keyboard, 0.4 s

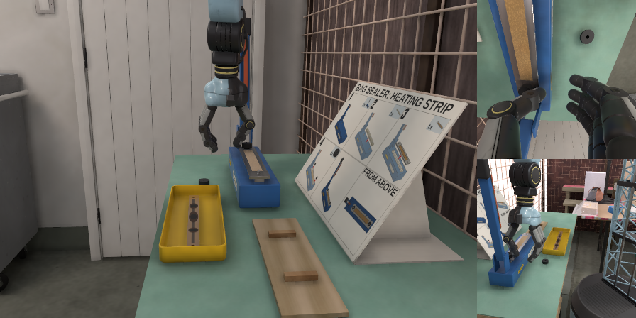R -31 237 1049, -1 99 15, -100 1 -9, 42, tips 0 -32 175, 30 32 178, 0 33 178, -30 33 178. Camera 1094, 0 27 96, 100 -2 0

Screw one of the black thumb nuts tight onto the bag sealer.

> d25 w22 z2
